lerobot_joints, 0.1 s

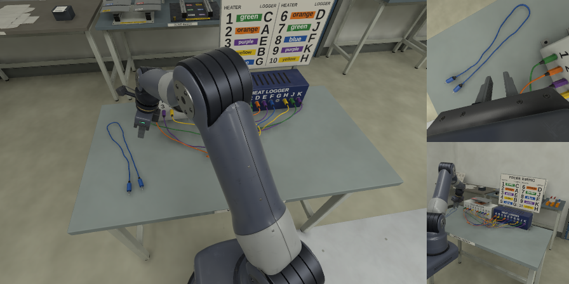R joints -26 45 67 20 58 -65, 554 328 97, 5 34 -94, 99 -14 0, 26. Torso joints 447. Base. Head -9 50. Camera 17 161 648, 63 -11 -77, -15 -99 1
{"j1.pos": -26.2, "j2.pos": 45.0, "j3.pos": 66.8, "j4.pos": 20.3, "j5.pos": 57.8, "j6.pos": -65.3, "grip.pos": 24, "t1.pos": 446.9, "forward.pos": 0.0, "left.pos": 0.0, "turn_left.pos": 0.0, "pan.pos": -8.7, "tilt.pos": 50.4}

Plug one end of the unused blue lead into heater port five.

{"j1.pos": -26.8, "j2.pos": 45.6, "j3.pos": 65.7, "j4.pos": 22.7, "j5.pos": 63.8, "j6.pos": -81.2, "grip.pos": 24, "t1.pos": 446.9, "forward.pos": 0.0, "left.pos": 0.0, "turn_left.pos": 0.0, "pan.pos": -8.7, "tilt.pos": 50.3}
